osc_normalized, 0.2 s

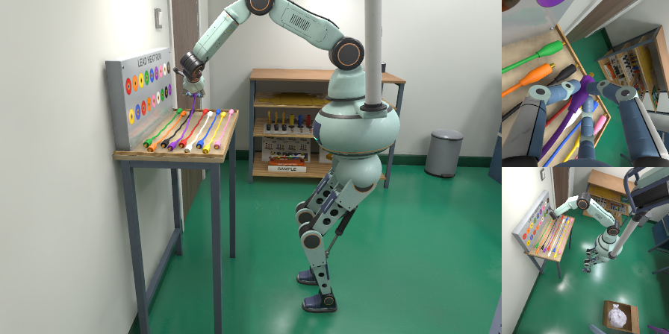R 602 -201 927, 14 -79 -60, -85 -40 33, 14, tips 0 -17 146, 9 5 143, -14 12 146. Base. Camera 273 1530 1245, 4 -93 -36, -100 -4 1

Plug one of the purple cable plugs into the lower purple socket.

[0.041, -0.036, 0.145, -0.064, -0.066, 0.281, 1.00, 0.000, 0.004, -0.009, -0.015, -0.007, -0.014, 0.009, -0.007, -0.009, 0.000, 0.000, 0.000]
